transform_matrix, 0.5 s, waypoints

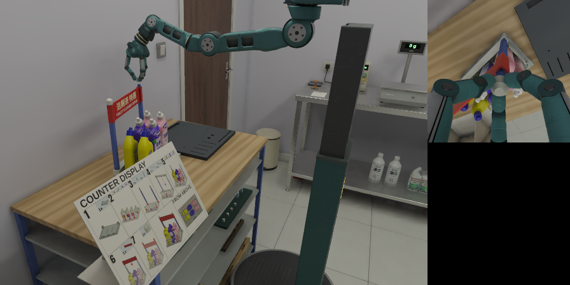R 743 106 391, 5 4 -100, -85 -52 -6, 14, tips 0 -14 151, 14 8 152, -14 8 151. Base. Camera -186 1234 718, 40 -82 -41, -90 -44 2
matrix: 0.517 -0.855 0.052 0.743 -0.856 -0.515 0.036 0.106 -0.004 -0.063 -0.998 0.391; gripper: 0.014; thumb: 0.000 -0.014 0.151; index: 0.014 0.008 0.152; middle: -0.014 0.008 0.151
base: 0.000 0.000 0.000

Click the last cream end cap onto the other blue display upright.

matrix: 0.517 -0.855 0.052 0.743 -0.856 -0.515 0.036 0.105 -0.004 -0.063 -0.998 0.387; gripper: 0.034; thumb: -0.001 0.016 0.131; index: -0.028 -0.011 0.112; middle: 0.027 -0.014 0.112
